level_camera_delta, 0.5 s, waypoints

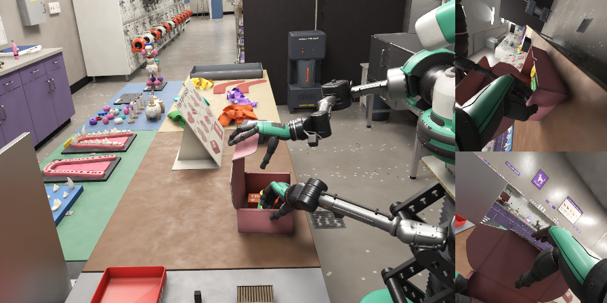R 33 462 1034, -65 76 6, -75 -65 7, 96, tips 15 -13 123, 21 105 124, 4 107 125, -13 107 121, -28 104 102. L 96 607 940, -50 83 26, -10 24 -96, 7, tips 15 -36 124, 21 -57 125, 4 -59 126, -12 -60 121, -27 -54 109. Base. Camera 1476, -2 40 92, 100 5 0

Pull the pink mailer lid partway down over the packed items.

R507527497499500483500t500500500i500501500m500500500r500500500l500500500 L499501499500500500493t502489497i500506499m500508497r500501500l500499500 B500500500
